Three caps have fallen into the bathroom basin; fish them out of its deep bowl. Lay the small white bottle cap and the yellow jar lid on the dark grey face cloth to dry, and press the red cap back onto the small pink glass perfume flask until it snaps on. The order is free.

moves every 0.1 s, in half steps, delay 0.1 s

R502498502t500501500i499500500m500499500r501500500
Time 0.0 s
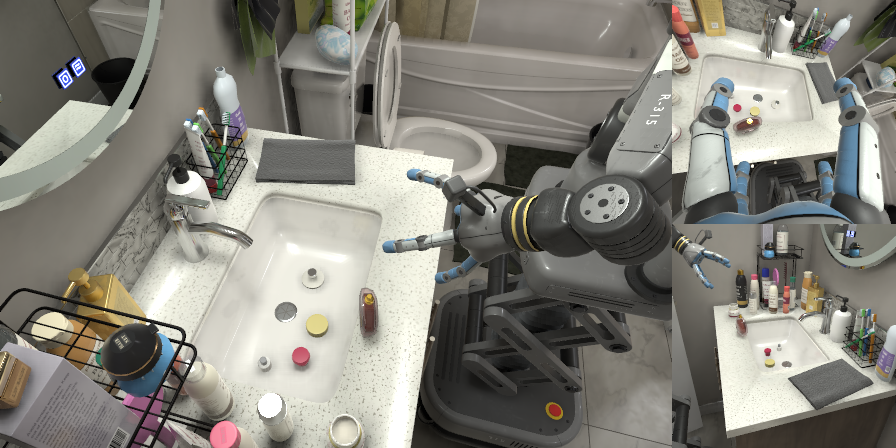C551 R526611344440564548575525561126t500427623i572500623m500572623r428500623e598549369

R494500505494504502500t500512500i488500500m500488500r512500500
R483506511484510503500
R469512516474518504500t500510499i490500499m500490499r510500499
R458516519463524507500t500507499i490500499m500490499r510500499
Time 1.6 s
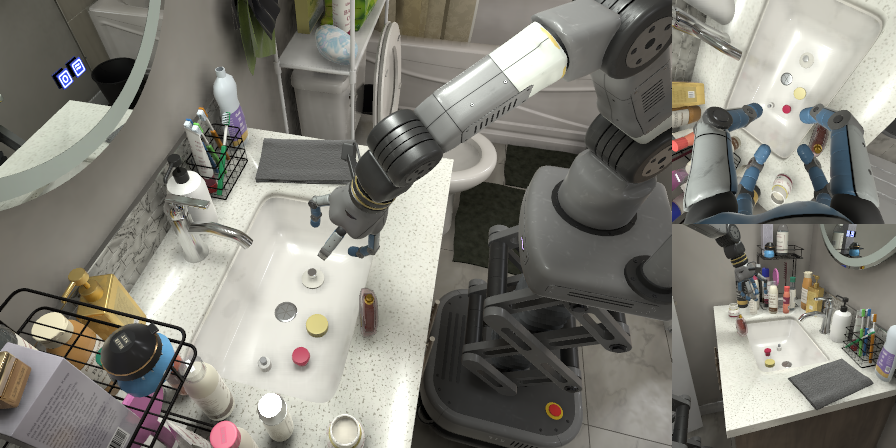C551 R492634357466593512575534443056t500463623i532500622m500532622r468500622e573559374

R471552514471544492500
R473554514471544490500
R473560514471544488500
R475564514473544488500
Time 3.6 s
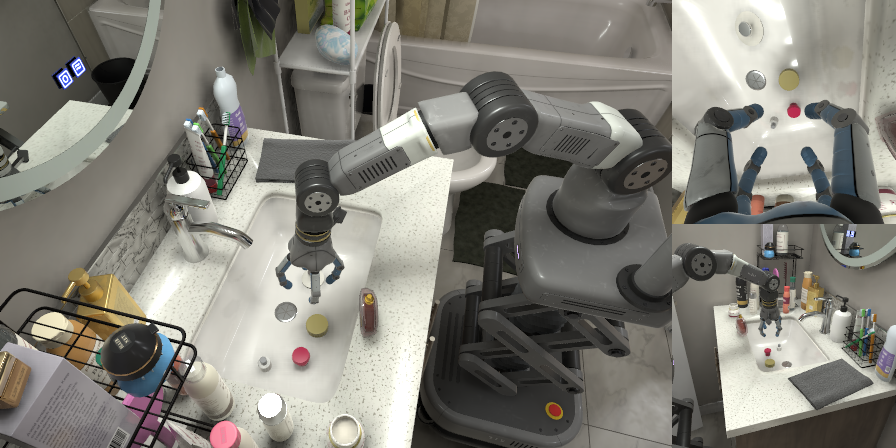C551 R480675361488599488522491403063t500462623i538500623m500538623r462500623e551594379

R502528502e502534500
R502534502e500538500
R502534500e500538500
R502532500e502536500
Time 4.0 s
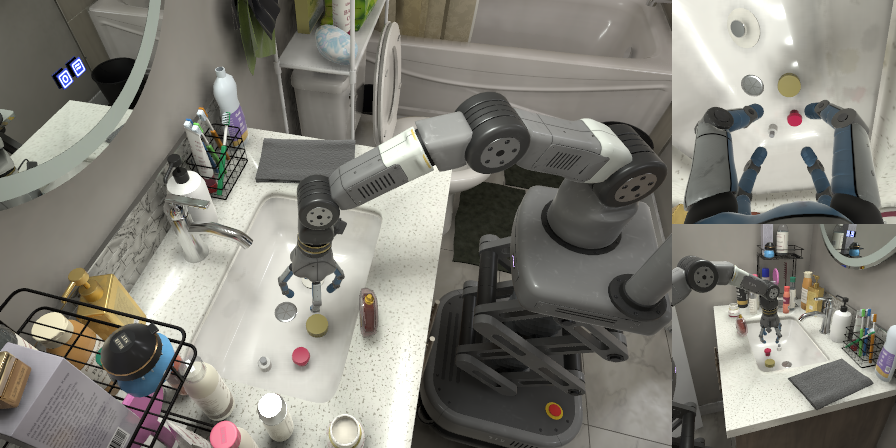C551 R480682361488599488522491403063t500462623i538500623m500538623r462500623e551602379

R502534500e502538500
R502532502e502538500
R502536502e500538500
R502532502e500536500
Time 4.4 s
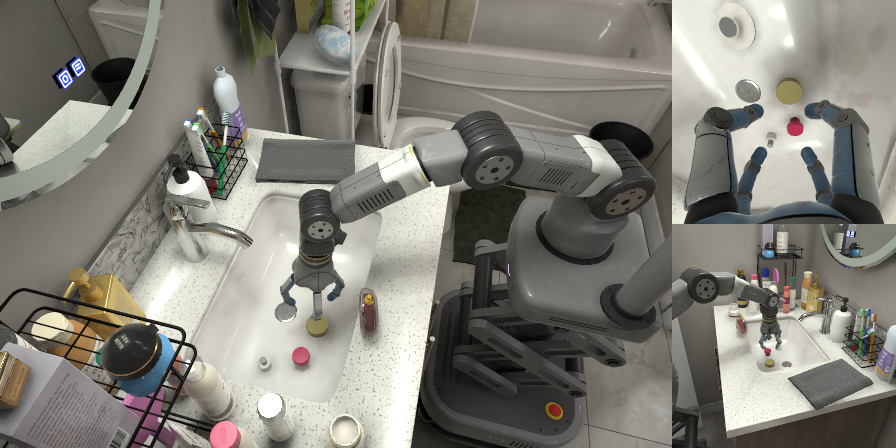C551 R480691361488599488522491403063t500462623i538500623m500538623r462500623e551610379

R502530500e502534500
R504530500e502536500
R502534500e502538500
R502530502e502536500
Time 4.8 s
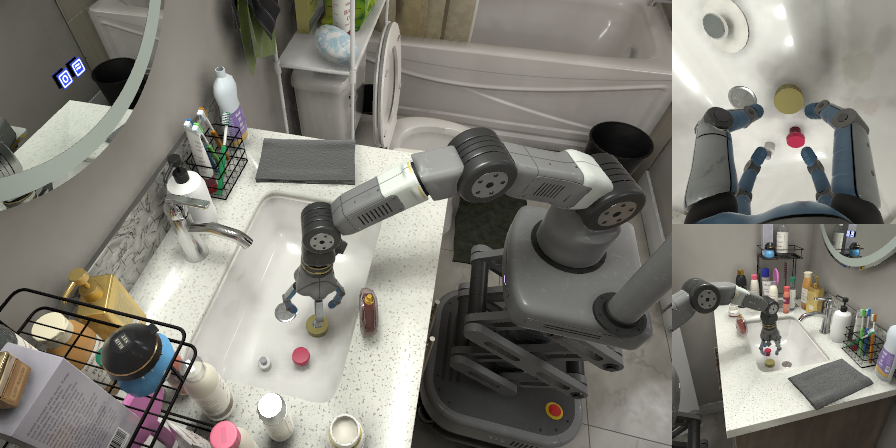C551 R480698361487599488522491403063t500462623i538500623m500538623r462500623e551618379

R502520502e502530500
Re502518500
hold
hold
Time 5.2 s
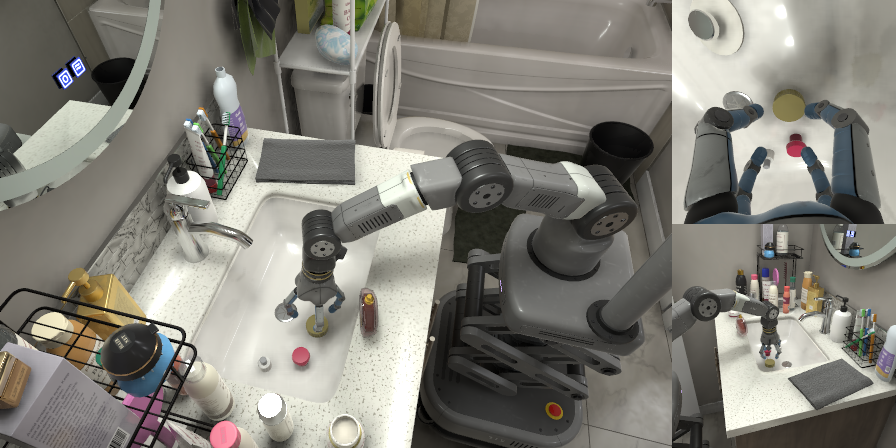C551 R480701361487599488522491403063t500462623i538500623m500538623r462500623e551622379

hold
hold
R506522498
R508542497
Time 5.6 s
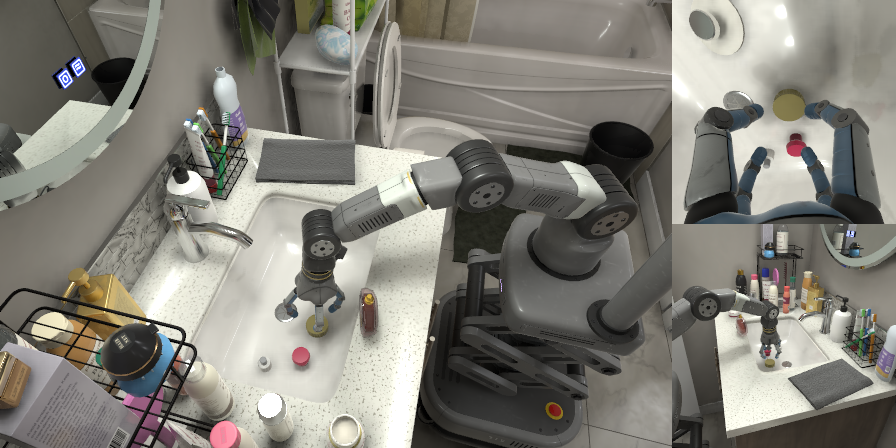C551 R481703361488599488522491403063t500462623i538500623m500538623r462500623e551622379

R506546496
R506542498
R504536500
R502528500t500504500i495500500m500495500r505500500
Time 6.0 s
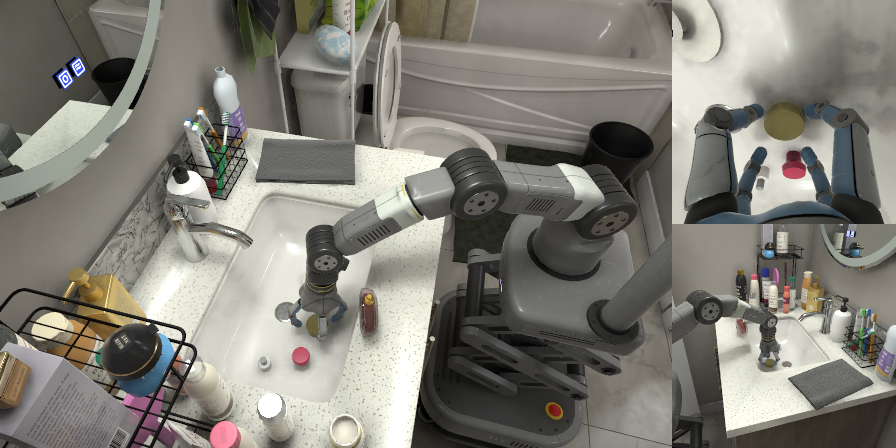C551 R481712361488599488522491403063t500462623i538500623m500538623r462500623e550626378

R502518500
R502506500t500504500i495500500m500495500r505500500
R502502500t500504500i495500500m500495500r505500500
Rt500504500i495500500m500495500r505500500
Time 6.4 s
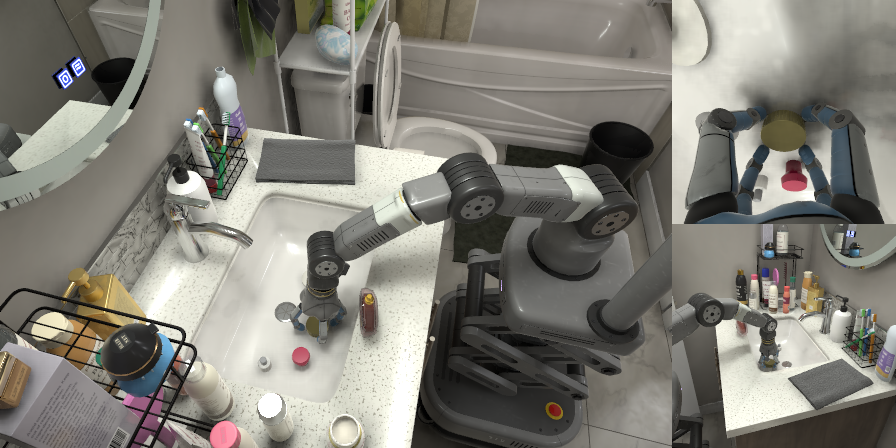C551 R481715360488599488522491403053t500467623i533500623m500533623r467500623e549628378

R500502500t500504500m500495500r505500500
Rt500504500i496500500m500495500r505500500
Rt500504500i496500500m500495500r505500500
Rt500501500i499500500m500498499r502500499
Rt500505498i492500498m500491497r509500497
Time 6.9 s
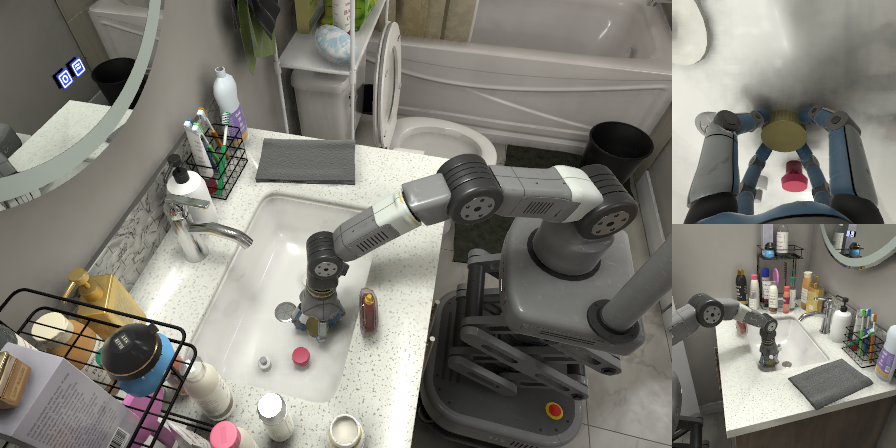C551 R481715360488599488522491403045t500470623i530500623m500529624r471500624e549628378

Rt500511496i484500495m500483493r517500493
Rt500514495i480500493m500479492r521500492
Rm500480492r520500492
Rr519500492
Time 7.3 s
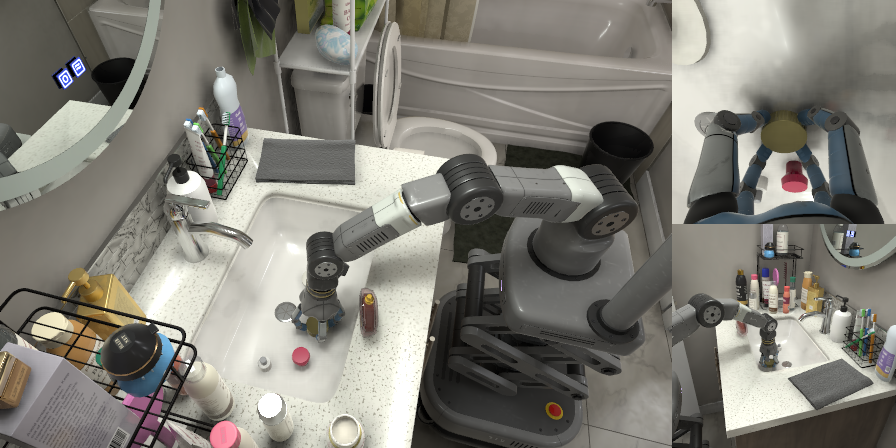C551 R481715360488599488522491403043t500471623i528500622m500527623r473500623e549628378

hold
R502496502
R504476502500504500500
R505452506500506500500
R506428521500514500500
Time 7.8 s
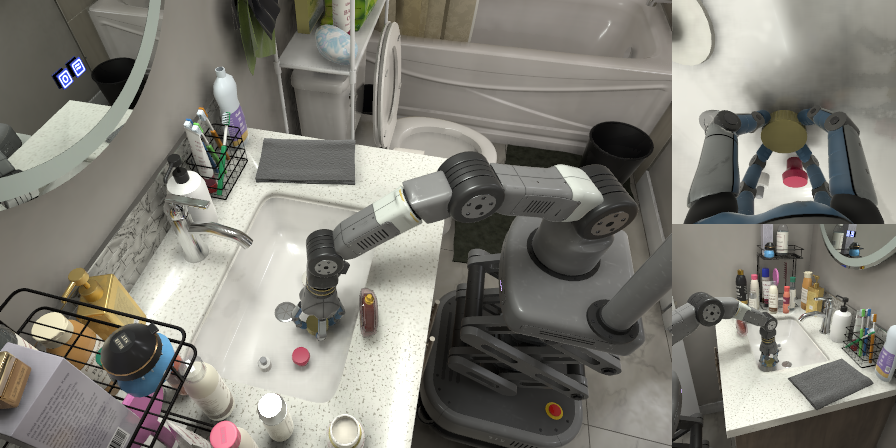C551 R481711361487599489520491402043t500471623i528500623m500527623r473500623e550625379

R509412537500520500500
R510410551500524500500
R511416561500524500500
R510422571500524500500
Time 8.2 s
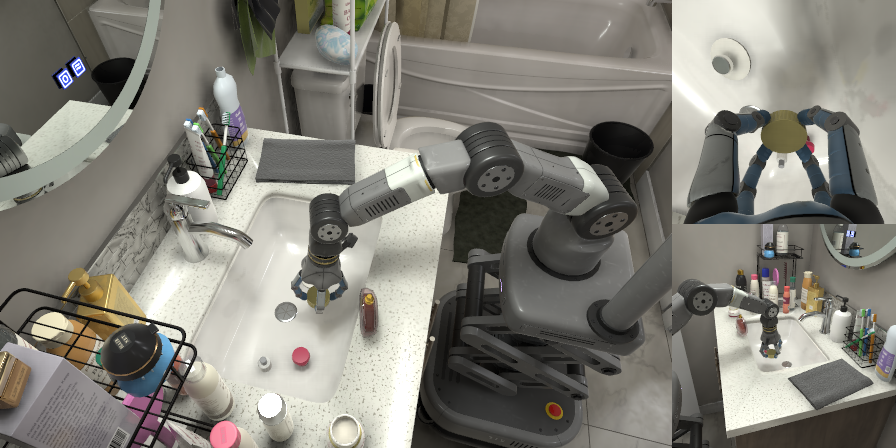C551 R483692371485599491503491400043t500471623i528500623m500527623r473500623e556613384

R512426577500526500500
R511430581500526500500
R511434583502524500500
R511438587502524498500
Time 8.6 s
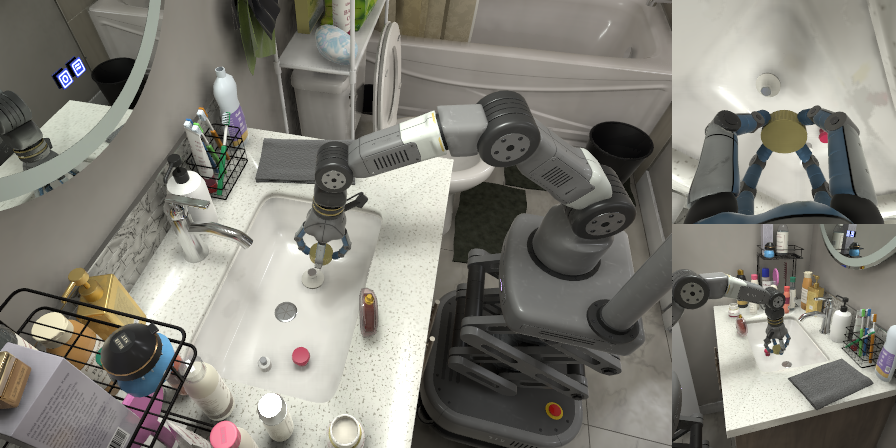C551 R485677389484598494484491402043t500471623i528500623m500527623r473500622e561605391

R511442589500524498500
R511446591500524500500
R512452593500526500500
R512456595500526500500
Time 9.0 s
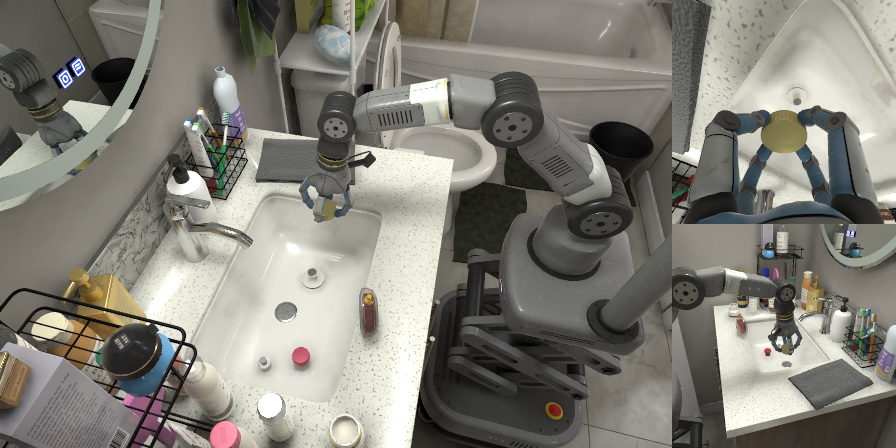C551 R487666409483599497466491406043t500471623i528500623m500527623r473500622e564603399

R512462597500524500500
R512474601502524500500
R512488601502526500500i481500492m501481493r518500493
R512508597500524500500
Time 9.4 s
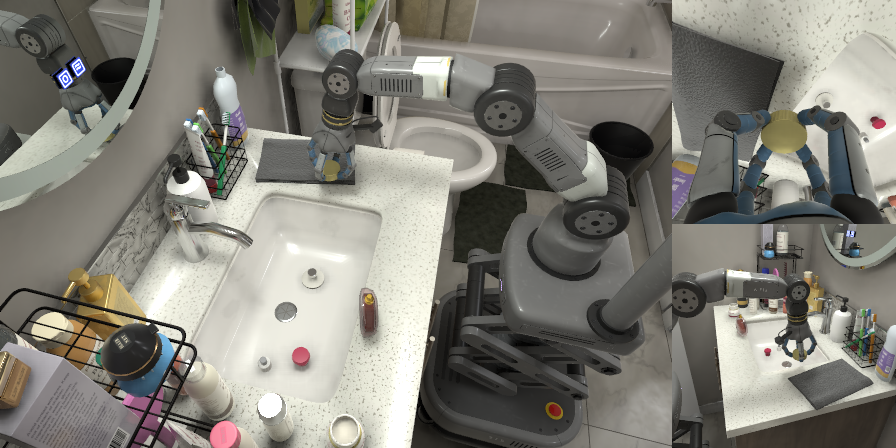C551 R489660430483599500449491414043t500471623i528500623m500527623r473500622e564606407

R511526585500522500500
R507540559502520500500
R506546529502514500500
R503538510
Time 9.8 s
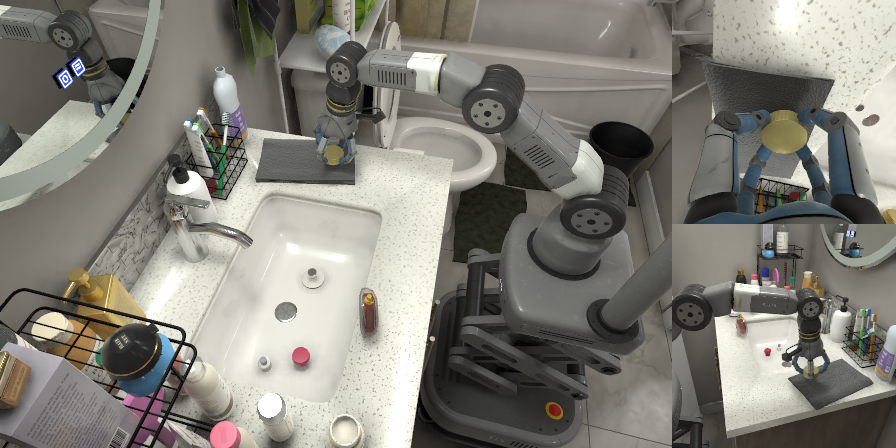C551 R491668444484599503438492422043t500471623i528500623m500527623r473500623e563610413

R502528502500502500500
R502514500
hold
hold
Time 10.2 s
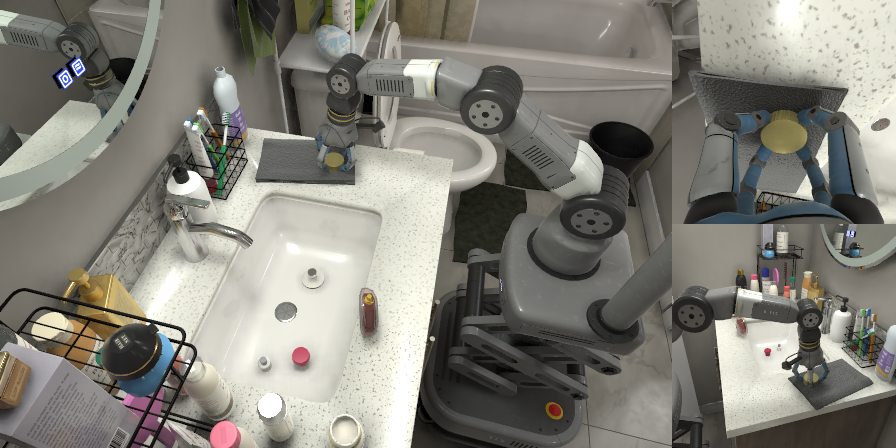C551 R491672444484599503437492423043t500472623i528500622m500527623r473500623e562611414

Ri481499492m501481493r518499493
Rt500513495i481499492m501481493r518499493
Ri481499492m501481493r518499493
R504496500i481499492m501481493r518499493
Ri481499492m501481493r518499493
Ri481499492m501481493r518499493
Ri481499492m501481493r518499493
Ri481499492m502481493r518499493
Rt500507498i490500497m501490497r509500497
Rt500499500i499500500m500499500r501500500
Rt500498500i502500500m500502500r498500500
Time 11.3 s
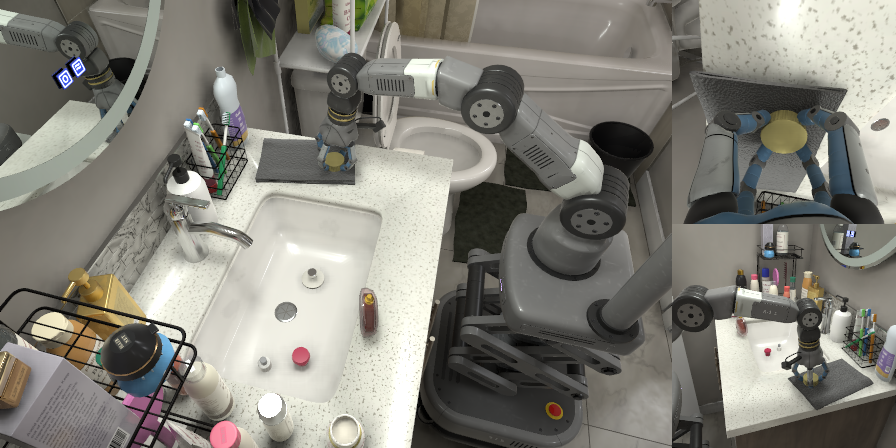C551 R491672444484599503437492423043t500471623i529500623m500528623r473500623e562611414

Rt500496500i504500500m500504500r496500500
Rt500494500i507500500m500508500r492500500
Rt500494500r492500500
Rr495500500
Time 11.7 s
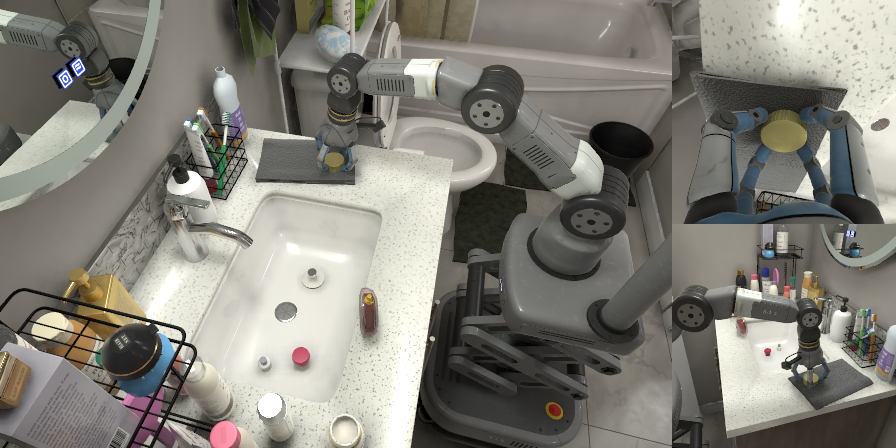C551 R491672444484599503437492423054t500466623i534500623m500533623r467500623e562611414

Rt500499500
R502496500
hold
R502496500
R502494500
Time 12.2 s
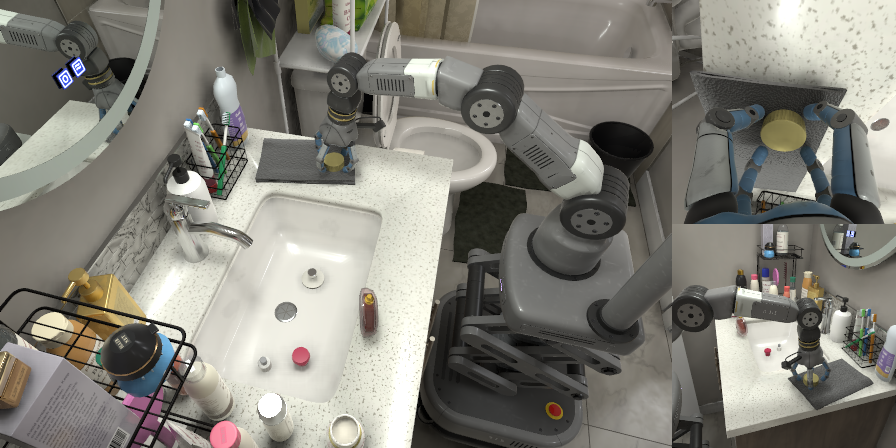C551 R491672444484599503437492423060t500464623i536500623m500537623r464500623e562611414

R502494500
hold
hold
R504478500
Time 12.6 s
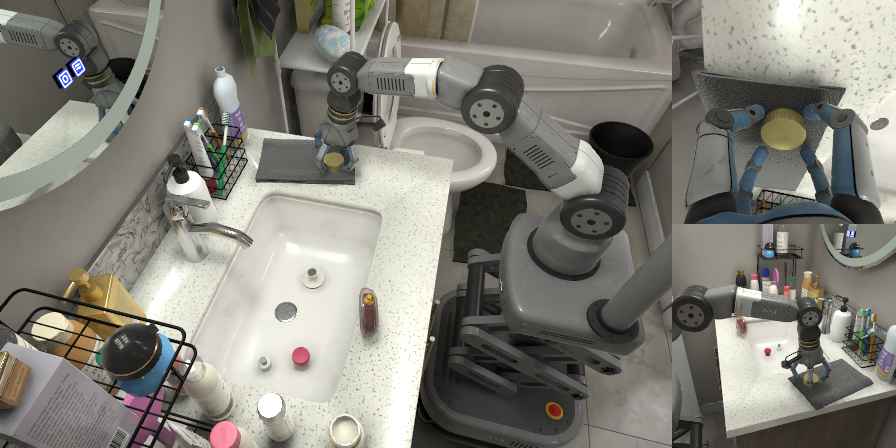C551 R491671444484599503437492423060t500464623i536500623m500537623r464500623e563611414

R504454498t500504500i496500500m500496500r504500500
R503438484500494500500i494500499m500494499r506500499
R501434464498486500500i497500500m500497500r503500500
R495446437498480500500t500504500i493500499m500493499r507500499
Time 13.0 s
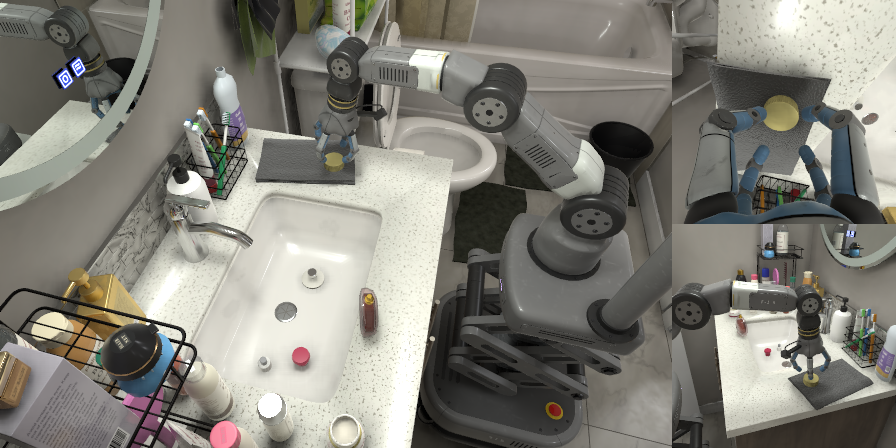C551 R491660440484599502441491420052t500467623i532500623m500533623r468500623e563609412

R491466415498478500500t500500501i500500501m500499500r501500500
R488486403496478500500t500499500m500501500r499500500
R488502401496478500500r497500501
R488512401496478502500
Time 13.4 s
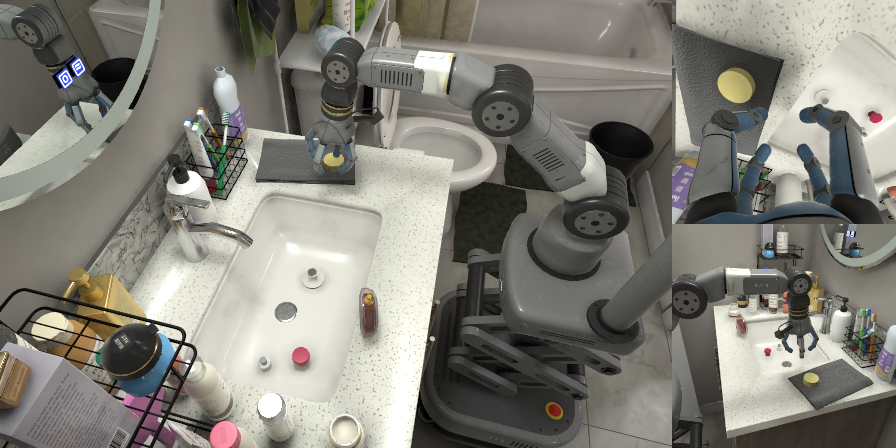C551 R488656420484599497455490411051t500467623i532500623m500532623r468500623e564605403

R488518403496478502500i501500500
R488524405496478502500
R486528407496480502500
R486532407496480502500
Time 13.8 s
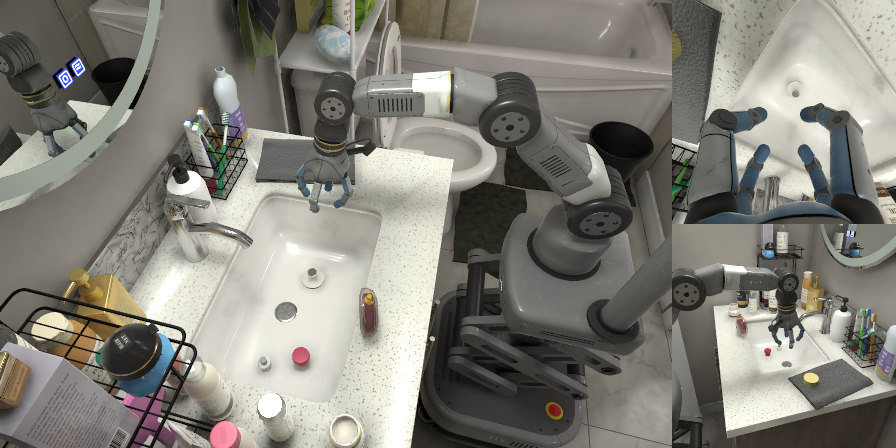C551 R485662398484598492470488406052t500467623i533500623m500533623r467500623e563604395

R487534409498478502500
R487536411498478504500
R487540411496478504500
R487542413496478504500
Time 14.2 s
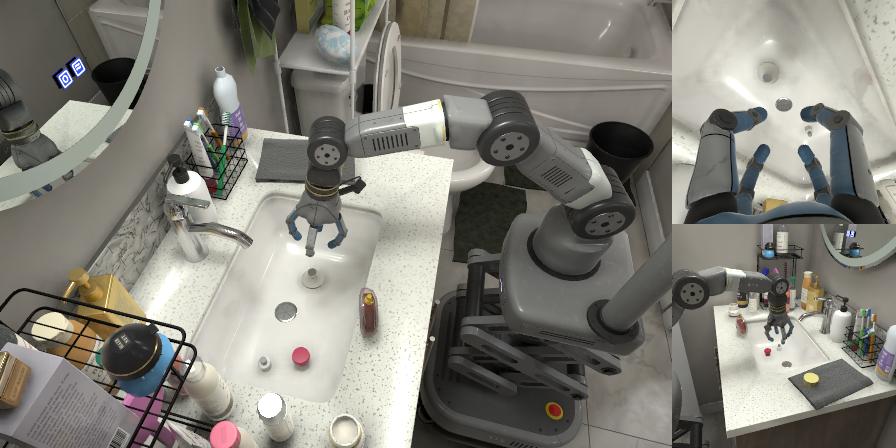C551 R482670378484598488486485402052t500467623i533500623m500533623r467500623e559608388

R487546415496480504500
R487548417496480504500
R487552419496478504500
R486556421496478504500
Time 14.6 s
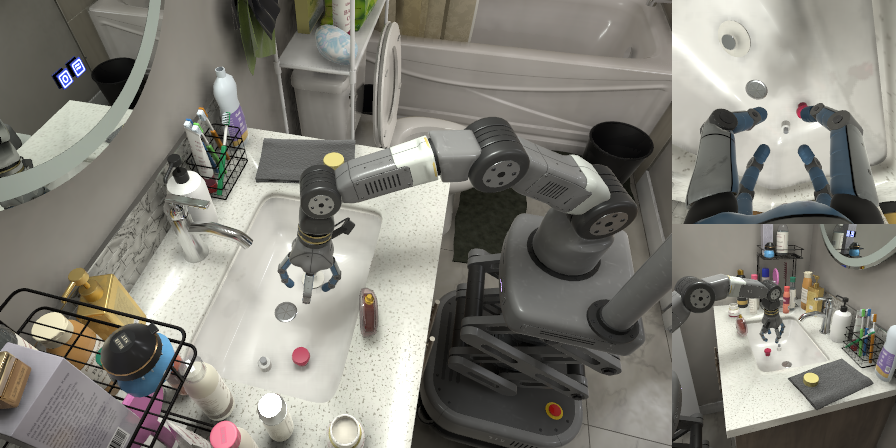C551 R478682359484597483502483401052t500467623i533500623m500533623r467500623e554616380

R488560427496480504500
R489560441498482506500
R491556457498484506500
R494546473498488504500
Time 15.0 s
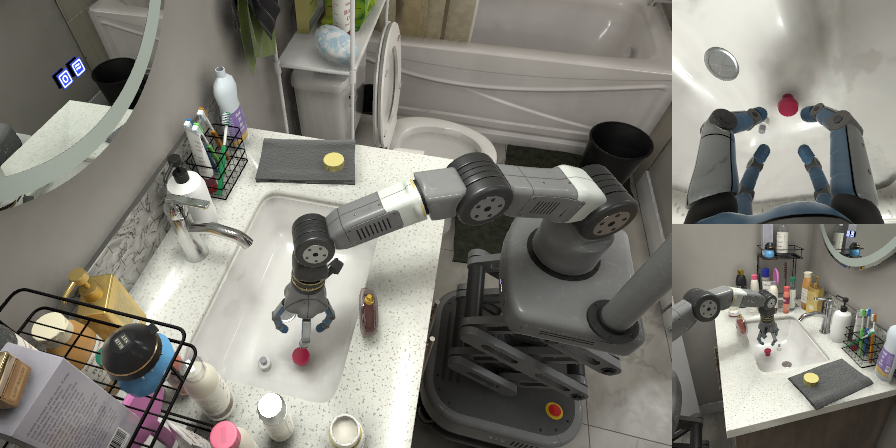C551 R476695346484596479516482403052t500467623i533500623m500533623r467500623e550627374

R497532488498492502500
R500516496
hold
hold
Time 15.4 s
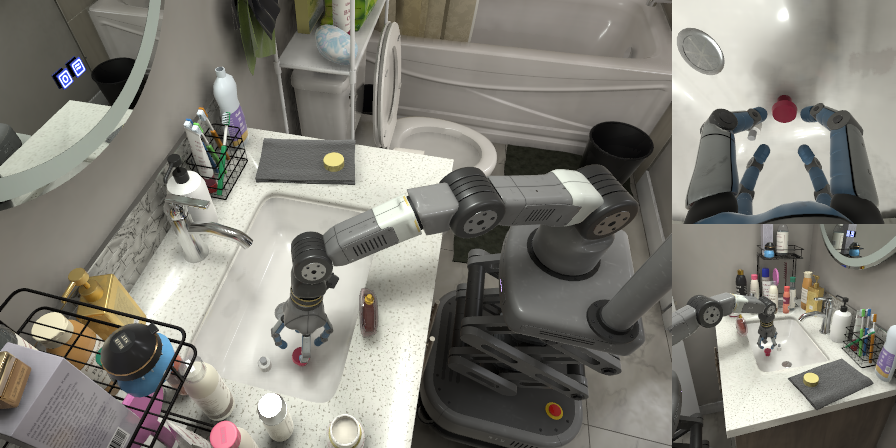C551 R475700344484596478520481404052t500467623i533500623m500533623r467500623e549631373

hold
hold
R502496502
hold
R502496502
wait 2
R502514500
R500530496
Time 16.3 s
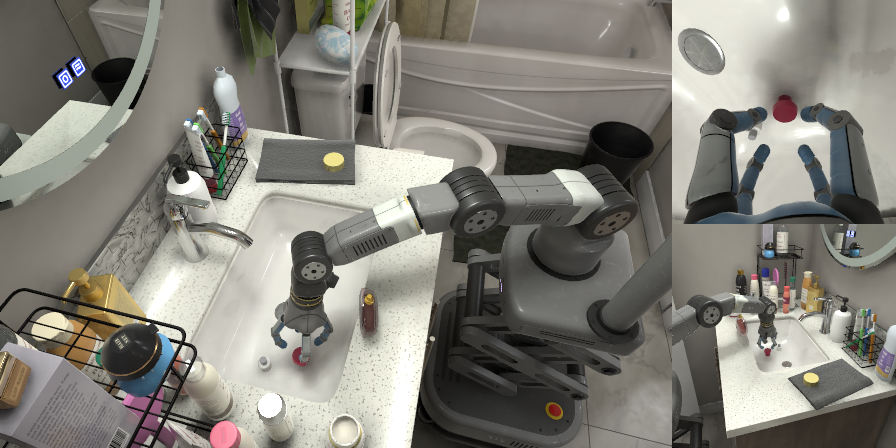C551 R475701344484596478520481404052t500467623i533500623m500533623r467500623e549631373

R498534494
R498532496
R500528498
R500522498t500504501i494500500m500496501r505500500
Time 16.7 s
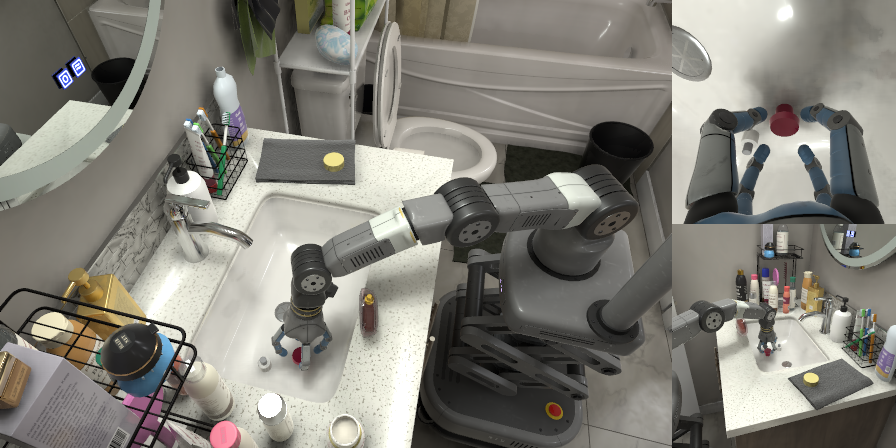C551 R474709343484596478520481404052t500467623i533500623m500533623r467500623e548637373

R500514498
Rt500505500m500496500r505500500
R502500500t500506500i494500500m500494500r506500500
Rt500506500i494500500m500494500r505500500
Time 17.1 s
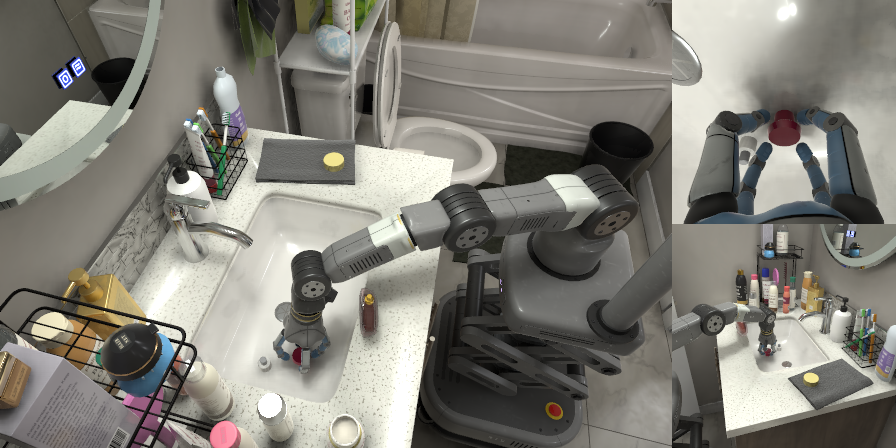C551 R474711342484596478520481404042t500473623i527500623m500528623r473500623e547639372

Rt500505500i494500500m500495500r506500500
R502496502t500506500i494500500m500494500r506500500
Rt500501500i499500500m500494500r501500500
Rt500505498i492500497m500493498r508500497
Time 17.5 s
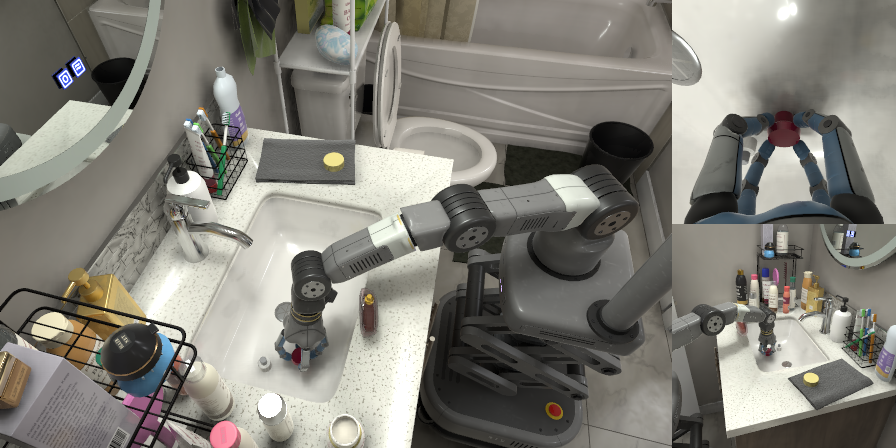C551 R474711342484596478520481404034t500477624i523500624m500524624r476500624e547639372

Rt500514493i480500490m500481491r520500490
Rt500522488i470500481m500471482r530500482
Rt500522487i468500480m500469480r532500480
Rt500521489i470500482
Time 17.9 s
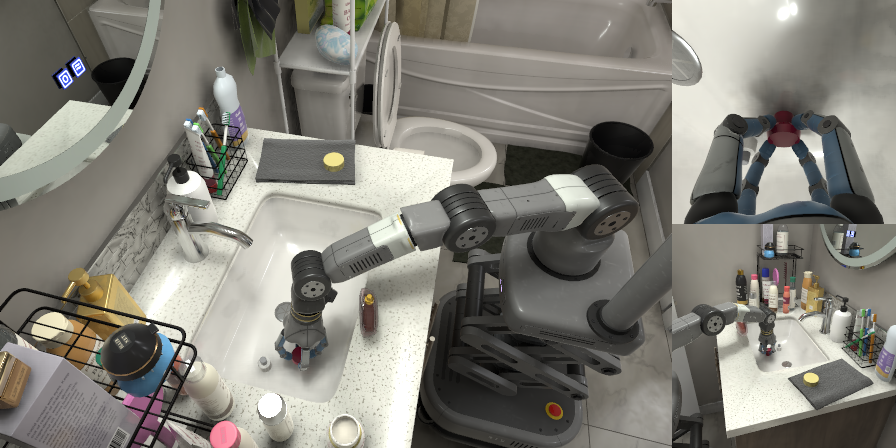C551 R474711342484596478520481404029t500480622i520500622m500522623r478500623e547639372

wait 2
Rt500511495i484500493m500483492r518500492
Rt500500499i499500500m500499500r501500500
Rt500498500i502500500m500502500r498500500
Rt500496500i503500500m500504500r496500500
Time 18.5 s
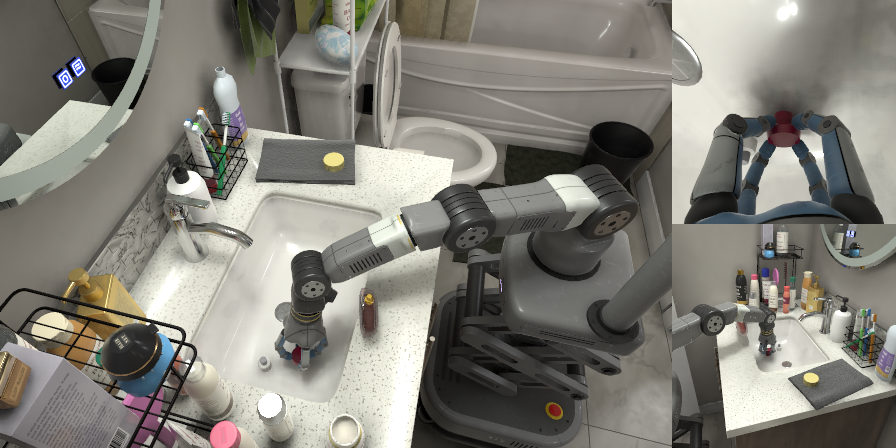C551 R474711342484596478520481404032t500478622i521500623m500523623r476500623e547639372

Rt500494500i507500499m500506499r494500499
Rt500493501i508500500m500506500r494500500
Rt500496501i506500501m500504500r496500500
Ri503500501r499500500
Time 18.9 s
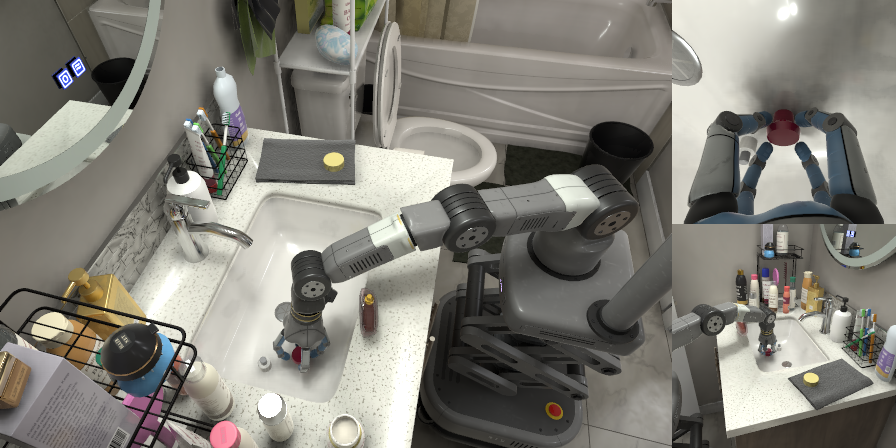C551 R474711342484596478520481404044t500471623i528500622m500529623r471500623e547639372

hold
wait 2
R504496502t500499500
R504494502
R504494502
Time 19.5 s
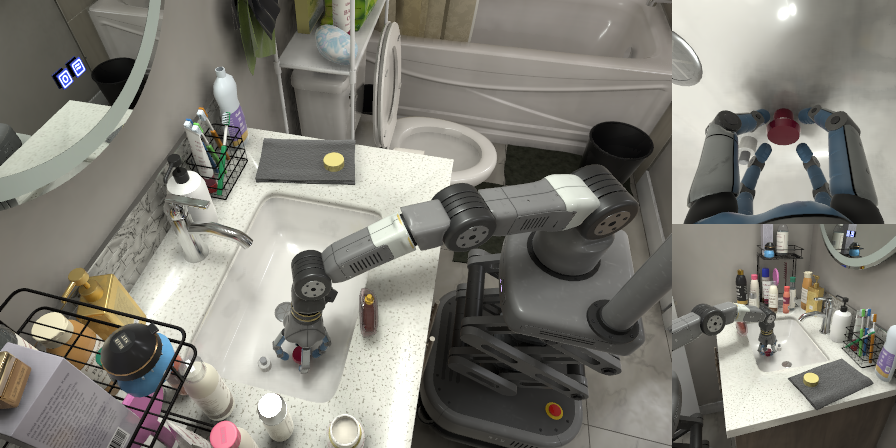C551 R474711342484596478520481404046t500470623i530500623m500530623r470500623e547639372

R504496502
R502496502
hold
hold
Rt500505500i495500500m500495500r504500500
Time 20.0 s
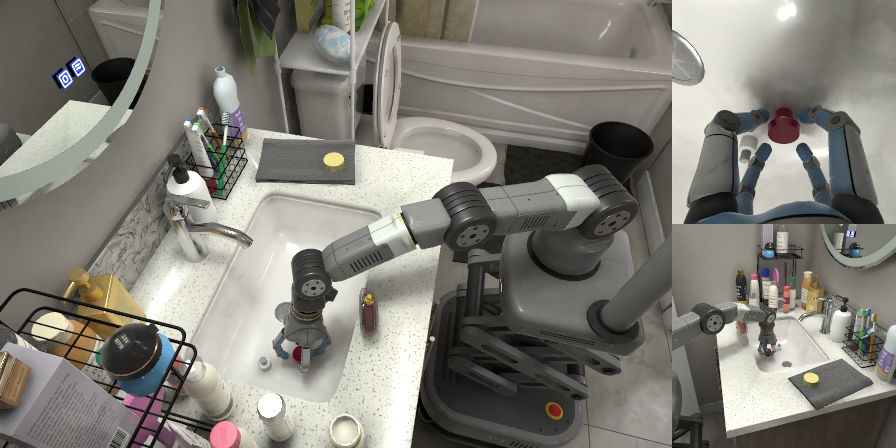C551 R474711342484596478520481404047t500470623i530500623m500530623r470500623e547639372

hold
Rt500505500i495500500m500495500r504500500
Rt500505500i495500500m500495500r504500500
Rt500505500i495500500m500495500r504500500
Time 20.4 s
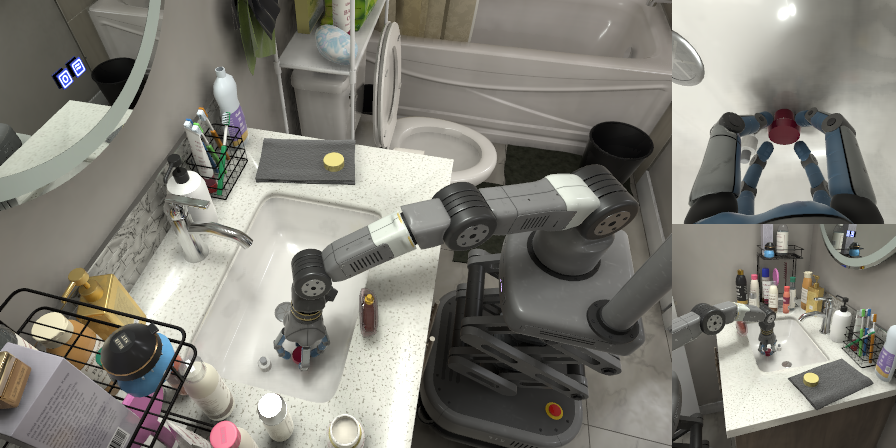C551 R474711342484596478520481404036t500476623i525500623m500525623r474500623e547639372

Rt500505500i495500500m500495500r504500500
Rt500500499i499500500m500500499r505500501
Rt500505498i493500497m500493497r506500498
Rt500514494i481500491m500480491r517500492
Rt500518492i475500487m500475488r523500488
hold
Rt500515493i479500490m500480491r518500491
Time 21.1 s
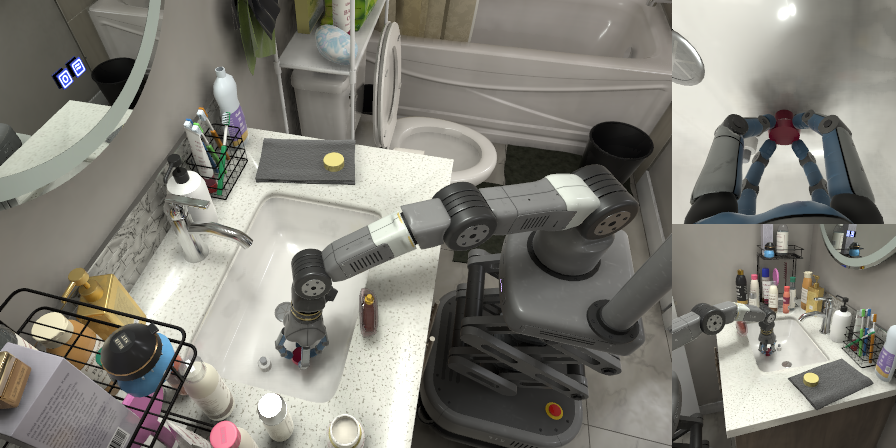C551 R474710342484596478520481404029t500479623i521500623m500521623r479500623e547638372

Rt500510496i486500494m500487495r511500495
Rt500506498i492500497m500493498r505500498
hold
Rm500492497
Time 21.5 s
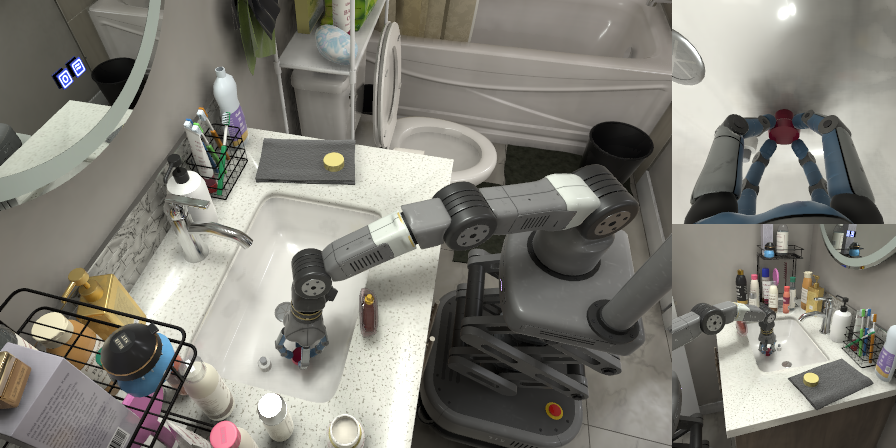C551 R474710342484596478520481404030t500478623i522500623m500522623r478500623e547638372

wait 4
Rt500503499i495500499m500496499r503500499
Rt500499500i499500500m500499500r501500500
Rt500498500i502500500m500502500r498500500
Rt500496500i504500500m500504500r496500500
Rt500494500i505500500m500506500r494500500
Rt500496499i505500499r493500500
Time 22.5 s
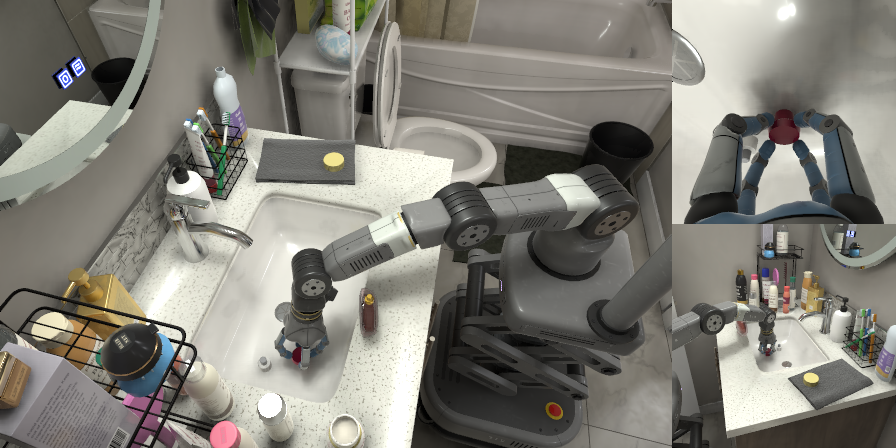C551 R474711342484596478520481404037t500475624i525500624m500525624r475500623e547639372

Ri502500499m500502499r497500500
hold
R502498500r501500500
hold
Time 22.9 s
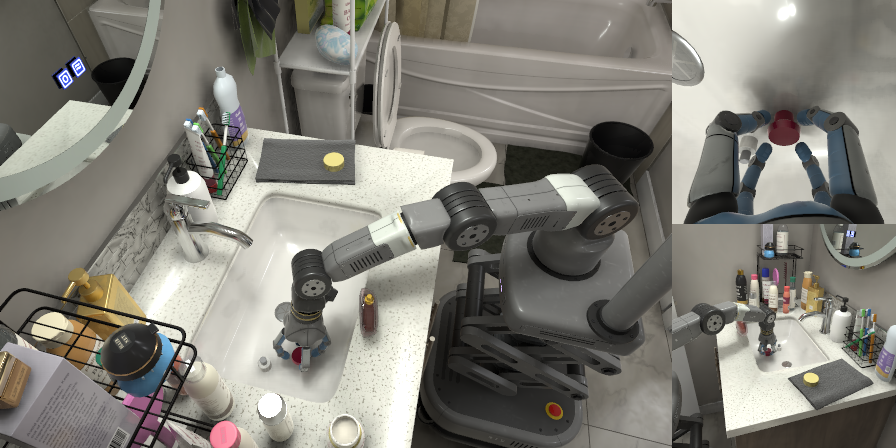C551 R474711342484596478520481404043t500472623i528500623m500528623r471500623e547639372

hold
R504498502
Rt500504500i496500500m500496500r504500500
hold
